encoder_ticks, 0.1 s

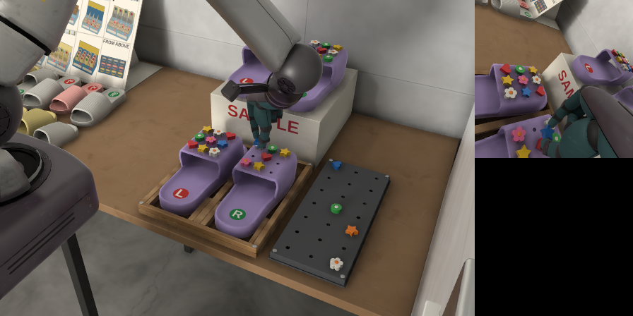R joints 15 51 -32 99 -102 -65 43, 491 -185 121, 3 2 -100, 70 71 3, 9, tips 15 29 124, 16 61 126, 6 44 68, -10 41 61, -21 40 55. Torso joints 748. Base. Camera -233 -516 656, 71 37 -59, 46 -89 0
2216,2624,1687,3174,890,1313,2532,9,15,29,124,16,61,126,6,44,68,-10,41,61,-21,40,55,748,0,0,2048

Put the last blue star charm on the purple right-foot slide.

2208,2641,1701,3166,887,1311,2512,0,15,34,123,16,55,124,6,43,69,-10,42,61,-21,40,55,748,0,0,2048
